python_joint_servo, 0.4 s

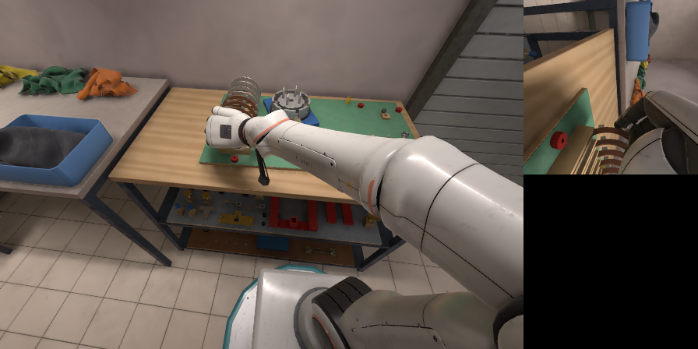R joints -31 -14 133 78 14 -156, 530 307 855, 78 1 -62, -1 100 1, 100, tips 21 -16 175, 21 148 176, 9 62 105, -14 57 94, -30 55 84. Torso joints 253. Base. Head 5 52. Camera 16 164 1313, 62 6 -78, 9 -100 0
arm.servo_j([-0.539, -0.248, 2.315, 1.367, 0.244, -2.725])
arm.gripper.move(0.100)
arm.move_thumb(0.021, -0.016, 0.175)
arm.move_index(0.021, 0.148, 0.176)
arm.move_middle(0.009, 0.062, 0.105)
arm.move_ring(-0.014, 0.057, 0.094)
arm.move_little(-0.030, 0.055, 0.084)
torso.move(0.253)
base.move(0.000, 0.000, 0.000)
head.move(0.093, 0.900)

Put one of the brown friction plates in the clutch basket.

arm.servo_j([-0.537, -0.248, 2.316, 1.378, 0.246, -2.738])
arm.gripper.move(0.097)
arm.move_thumb(0.021, -0.012, 0.176)
arm.move_index(0.021, 0.144, 0.177)
arm.move_middle(0.009, 0.061, 0.105)
